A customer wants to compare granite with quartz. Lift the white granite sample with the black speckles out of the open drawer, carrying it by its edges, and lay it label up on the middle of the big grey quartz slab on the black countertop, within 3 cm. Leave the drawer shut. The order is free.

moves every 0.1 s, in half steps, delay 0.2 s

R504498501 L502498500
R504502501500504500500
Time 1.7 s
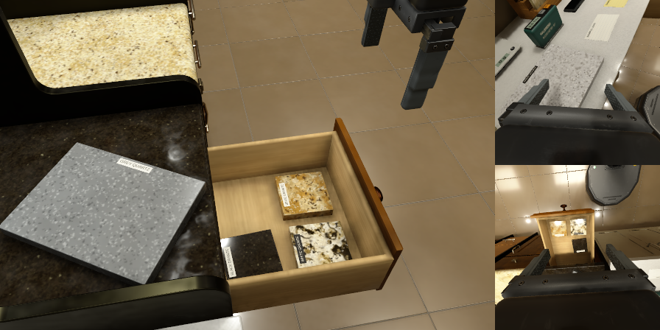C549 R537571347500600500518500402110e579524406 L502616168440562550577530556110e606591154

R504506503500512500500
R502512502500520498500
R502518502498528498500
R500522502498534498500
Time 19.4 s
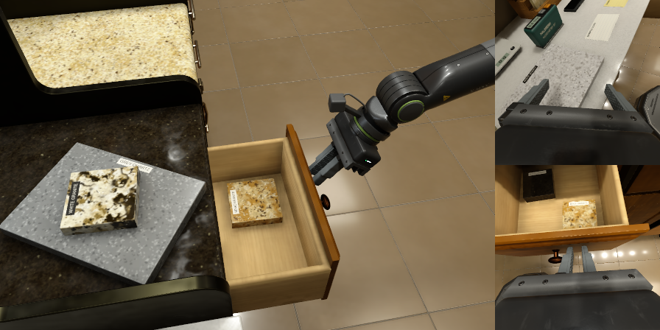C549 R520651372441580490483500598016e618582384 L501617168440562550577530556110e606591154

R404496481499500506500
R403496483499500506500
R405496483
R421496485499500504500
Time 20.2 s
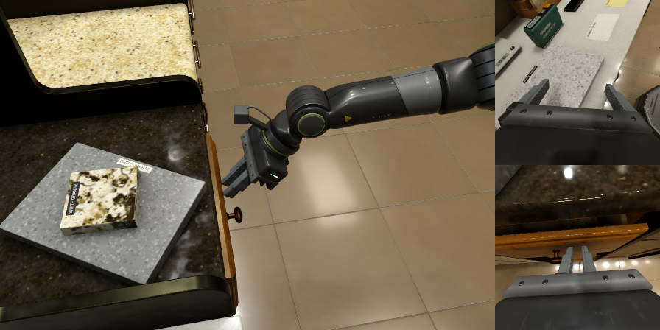C549 R482650365437577489482500598016e587592372 L501617168440562550577530556110e606591154

R477498495
R486498496
hold
R494498499
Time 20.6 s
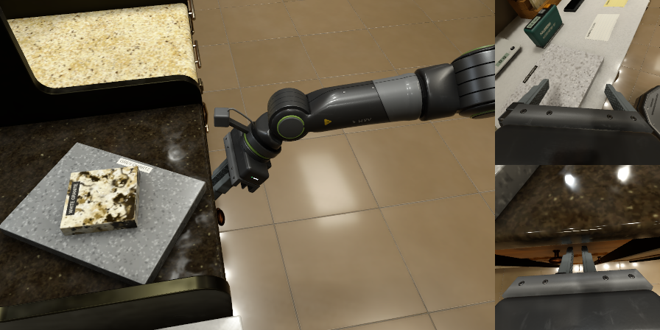C549 R477650364437577489483500598016e583593370 L502616168440562550577530556110e606591154

hold
R498498500
R514494502
R534490505500500502540
R565484513500500500540
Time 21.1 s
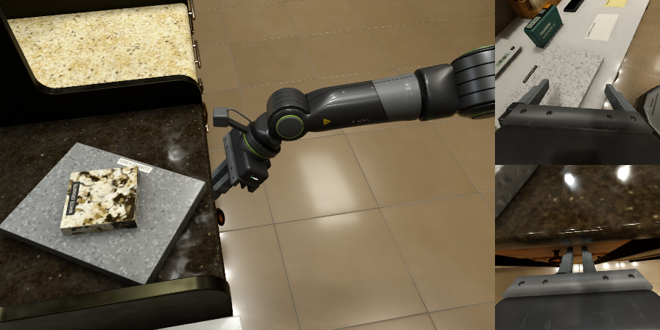C549 R477650364437577489482500598016e584592370 L502617168440562550577530556110e606591154

R585472516500500500540
R589462516500500500540
R579458513500500500540
R559466510500500500540
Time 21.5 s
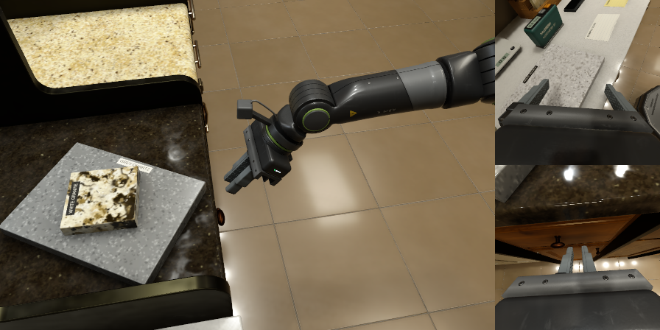C549 R491646367437577489483500598021e600587380 L502616168440562550577530556110e607591154

R538478505500500500540
R518488502498500500540
R506494501500500500540
R502498500500500502540
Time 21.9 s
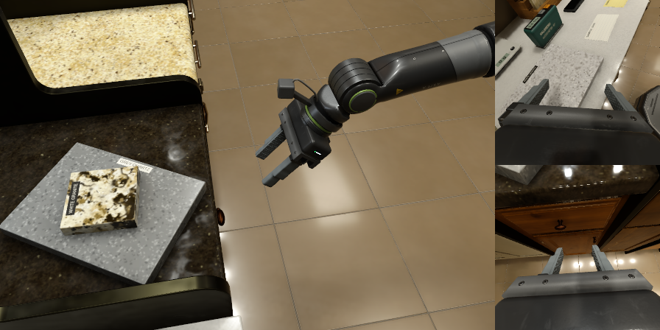C549 R503639369437577489483500599056e608581386 L502617168440562550577530556110e606591154

R502500498500500502533
hold
hold
hold
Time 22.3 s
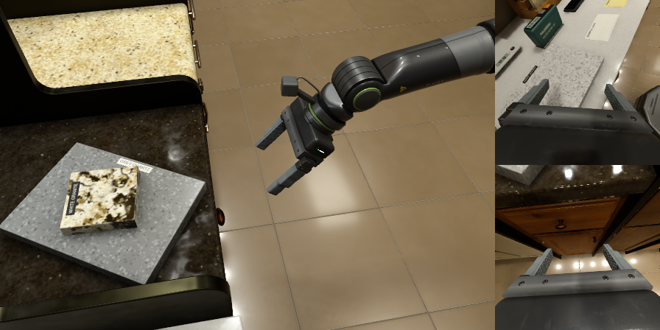C549 R503639369436576489483500599110e608581386 L502617168440562550577530556110e606591154

R502498500
hold
hold
hold
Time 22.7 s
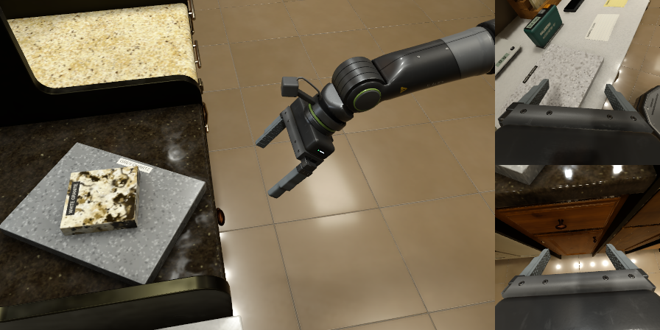C549 R503639369436576489483500599110e608581386 L502617168440562550577530556110e606591154

hold
hold
hold
hold
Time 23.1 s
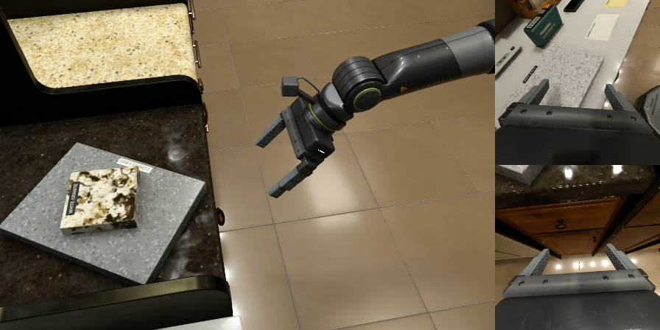C549 R503639369436576489483500599110e608581386 L502617168440562550577530556110e606591154

done
